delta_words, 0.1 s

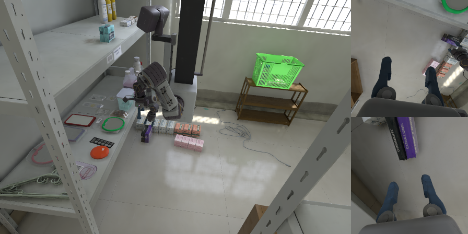R -147 1007 1283, -25 97 3, 96 26 -13, 49. L -156 662 942, 0 100 0, 9 0 100, 72. Base. Camera 1252, 5 58 81, 100 -8 0

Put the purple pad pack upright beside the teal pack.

R right 9 down 61 away 25 tipaway 1 cw 1 tipleft 6 L right 0 B500500500
